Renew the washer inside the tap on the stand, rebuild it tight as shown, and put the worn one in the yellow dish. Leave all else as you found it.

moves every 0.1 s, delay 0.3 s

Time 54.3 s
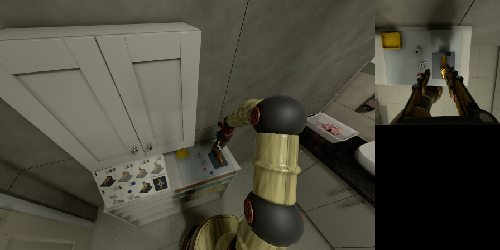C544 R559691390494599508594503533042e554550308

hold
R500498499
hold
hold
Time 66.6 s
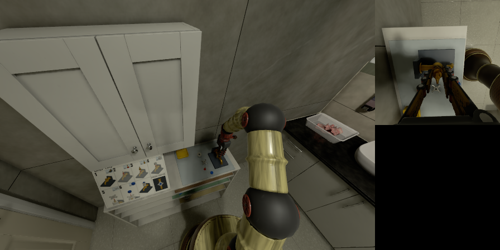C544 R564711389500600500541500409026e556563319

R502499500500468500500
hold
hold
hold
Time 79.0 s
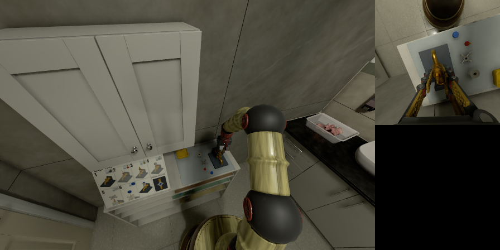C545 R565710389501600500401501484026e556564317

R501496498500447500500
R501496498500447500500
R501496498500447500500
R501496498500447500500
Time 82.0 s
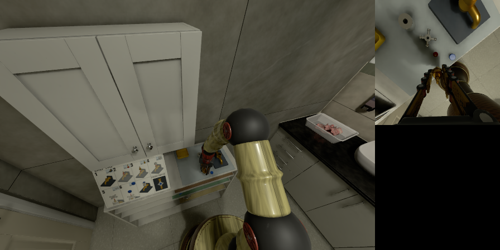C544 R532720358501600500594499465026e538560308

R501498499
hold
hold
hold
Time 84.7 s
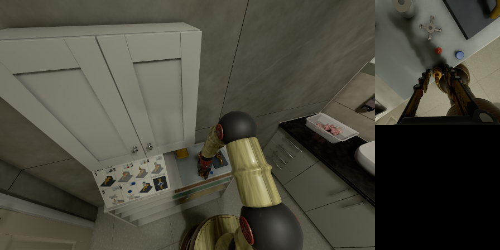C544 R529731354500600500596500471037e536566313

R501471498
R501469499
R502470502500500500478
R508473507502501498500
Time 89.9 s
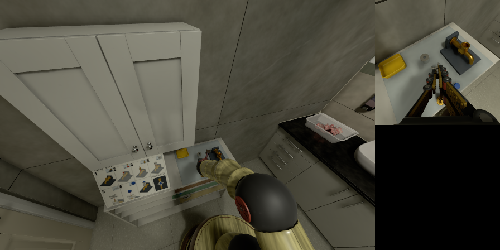C544 R529713373513578561597502476004e541575270

R452501538506487500500
R460499541506489500500
R468498539505491500500
R479500530504494500500
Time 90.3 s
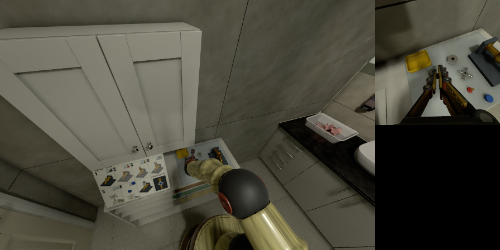C544 R505716382502573568600501496004e534582277

R489501520503496500500
R496501509
hold
hold
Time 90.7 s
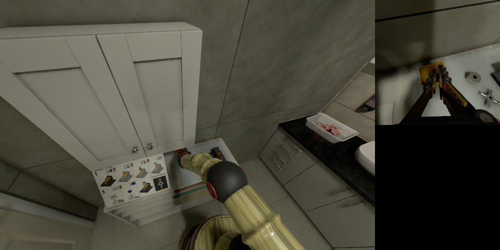C544 R493717396495570572600500507004e528589285

hold
hold
hold
R501498501
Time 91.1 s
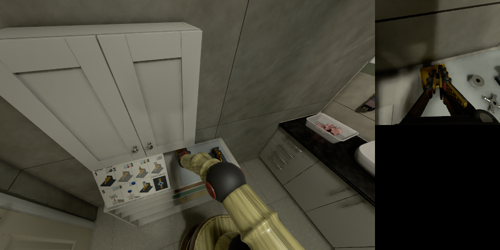C544 R492717398494569572600500508004e528591286

hold
hold
hold
R502508498
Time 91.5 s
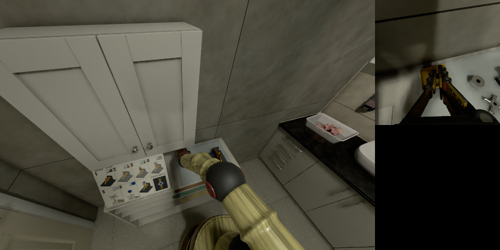C544 R492717399494569572600500508004e528591287

R502517498
R501519499
R500513499
R501505499
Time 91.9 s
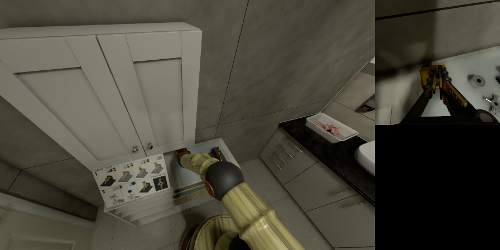C544 R492720399494569572600500508004e527592288

hold
hold
R501498499
R501498499500500500512
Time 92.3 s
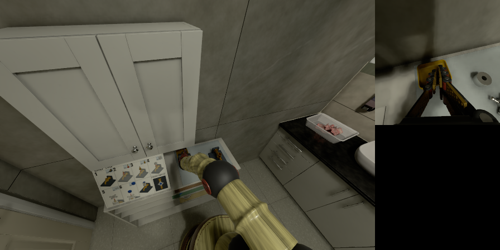C544 R492725398494569572600500508004e526596290

hold
R501498499
hold
hold
hold
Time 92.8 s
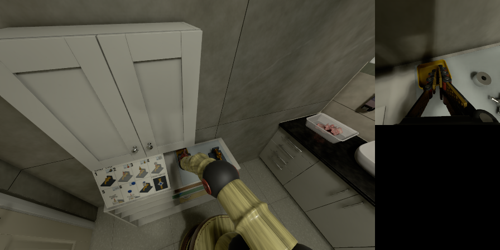C544 R492725398494569572600500508004e526596290

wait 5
R501498498
hold
hold
hold
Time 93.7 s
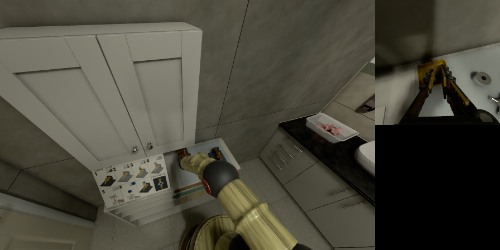C544 R492725399494569572600500508018e526596290

R501486499
R503476498500501500504
R510478493499503501500
R521489485496505501500
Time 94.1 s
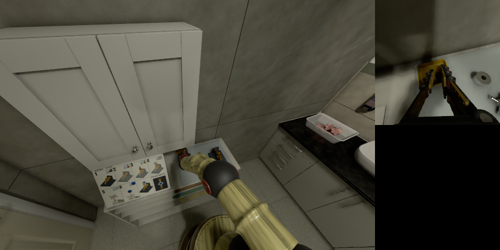C544 R492725398494569572600500508018e526596290

R533495478494507501500
R540498473493509501500
R545500468492511501500
R547498467492512501500
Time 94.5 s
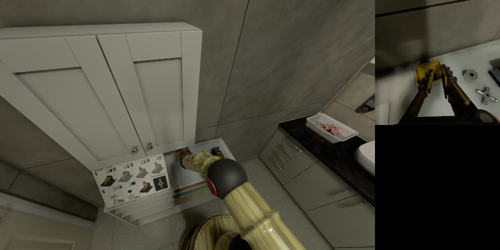C544 R499718394497571570600501503022e528588287

R548496467493513500500
R547495467493513500500
R542495470493511499500
R536497475494510499500
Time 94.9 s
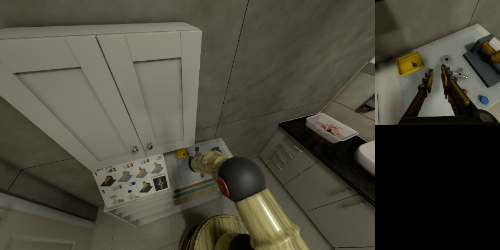C544 R517718381506579562599503487022e534579283

R525502482496507499500
R516505489498505499500
R508504494
hold
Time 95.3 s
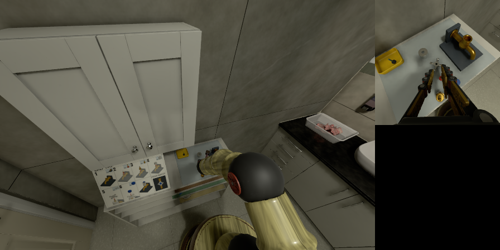C544 R534716370514583553596501472022e538570281

R501499499
hold
R500499500
R498503501
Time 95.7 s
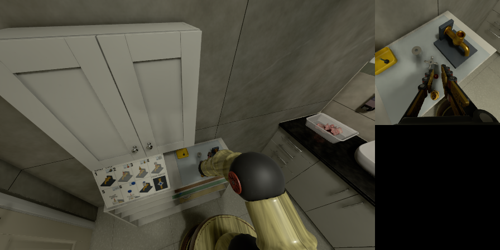C544 R536718368517584552595500469022e539570281

R496508502
R497513501
R499515500
R501512499
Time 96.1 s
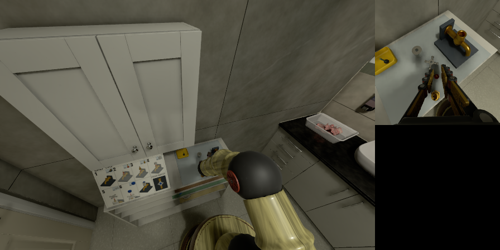C544 R535720369517584552595500469022e538571282

R501507499500500500478
R501503499
hold
hold
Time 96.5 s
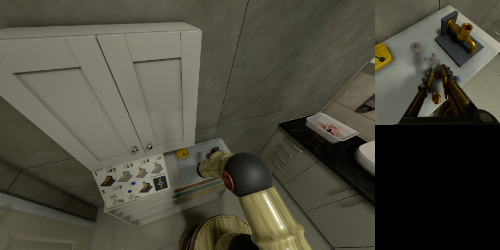C544 R535726369517584552595500469022e537576285

hold
hold
hold
hold
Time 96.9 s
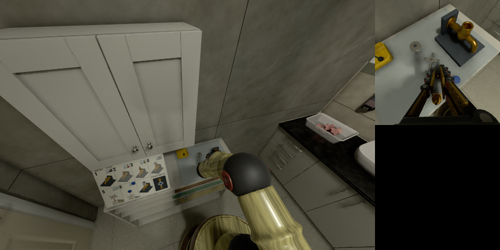C544 R535727369517584552595500469013e537577285

hold
R501494499
R502487499
R507476503500501501500
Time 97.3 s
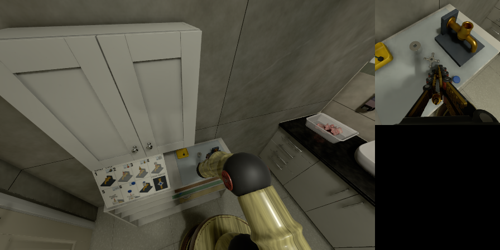C544 R535727369517584552595500469004e537577285

R513468508500502501500
R523463516500504500500
R533462523499507499500
R540465528499509499500
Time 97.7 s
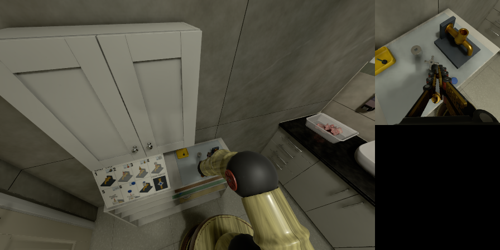C544 R536720370517584552595501468004e538573284

R543470530500509500500
R541478528500508499500
R537485524500507499500
R526496516501506499500
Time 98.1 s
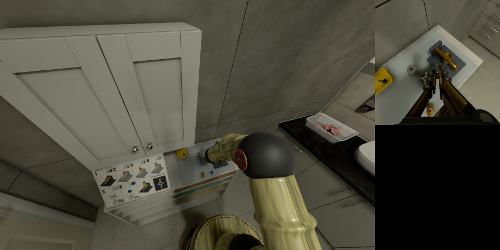C544 R550705380522584549591500459004e542560288

R515503509
R506504502
R502500500
R501498499500501500500
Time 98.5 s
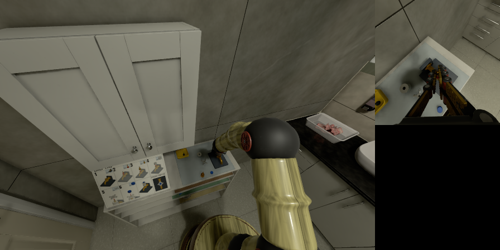C544 R563701389526584547587500451004e546557295

hold
R500499499500500500500
hold
hold
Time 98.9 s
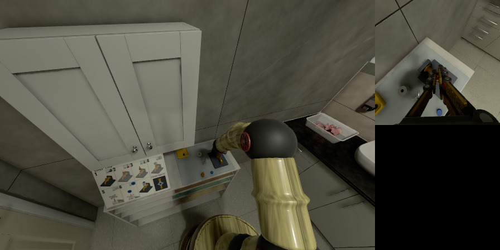C544 R565702390527584547587500450004e547558297

R501504499
R500510499
R500513499
R500512499
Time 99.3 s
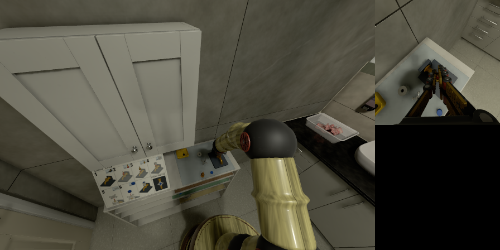C544 R564702390527584547587500450004e547558296

R501509498
R501506499
R501502499
hold
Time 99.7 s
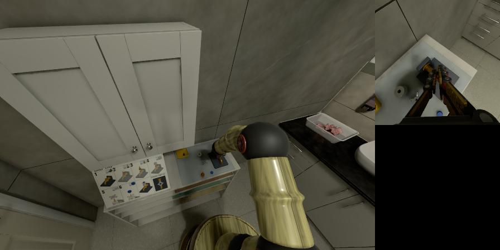C544 R564708390527584547587500450004e547563298

hold
R501500499500500500510
hold
hold
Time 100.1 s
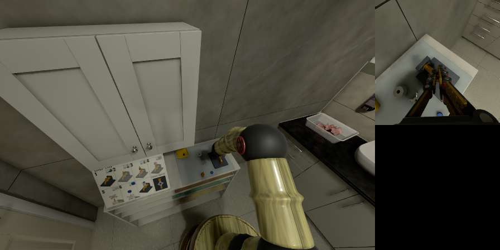C544 R564709390527584547587500450004e547565299

hold
hold
hold
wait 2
R501487498
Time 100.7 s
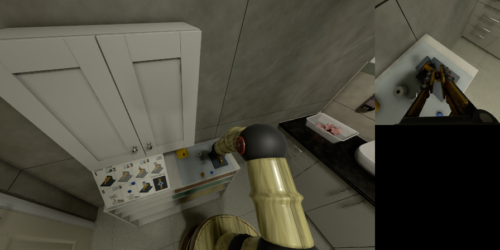C544 R564709390527584547587500450016e547565299

R500476497499500501526
R493476492496499502500
R485485484493497502500
R476493476489496503500
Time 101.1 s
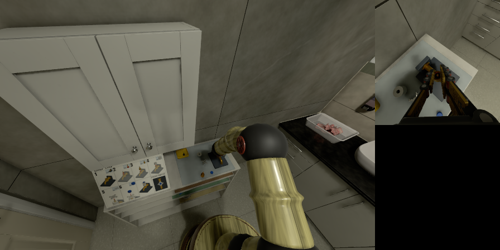C544 R564709390527584547587500450016e547563298

R470497470487495505500
R468501468486495506500
R469504468485495506500
R468507467485494507500
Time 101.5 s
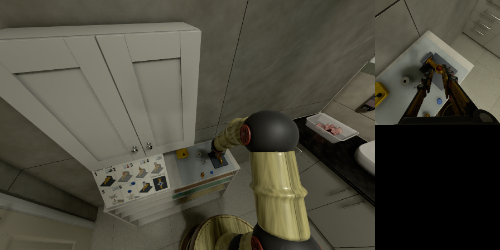C544 R558701384523589540588498453029e545552299

R466509465485494508500
R465511464485494508500
R468513467486494508500
R475514474489495507500
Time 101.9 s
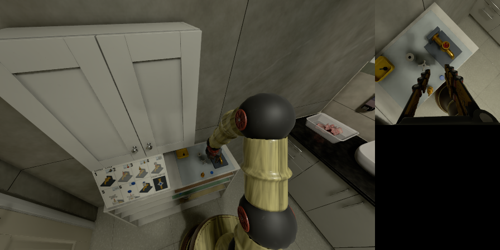C544 R546702372515596524591496460042e542545302

R485514483493497505500
R493512491496498503500
R497505496
hold
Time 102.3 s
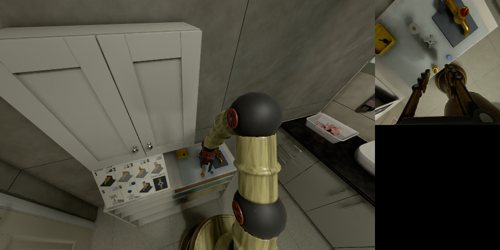C544 R532707358504600505595498468042e538547306

hold
R501499499
hold
hold
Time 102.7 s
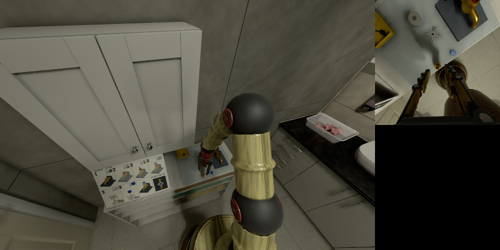C544 R529712354501600500596499471042e537549308

R501499500
hold
hold
R501508499
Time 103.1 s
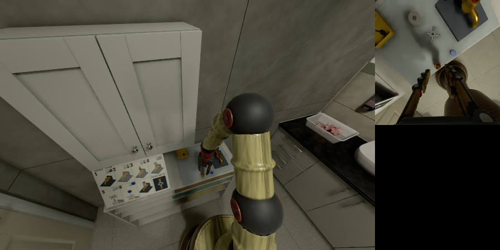C544 R529712355500600500596500470042e537549309

R501518499500501501500
R501526498
R501528499
R501526498
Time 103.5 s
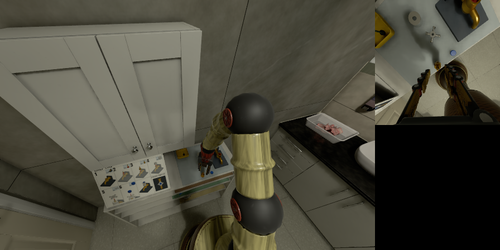C544 R529713355500600500596500470042e537550310

R501522498
R501515498501500500500
R501509499501500500460
R501504499501500500460
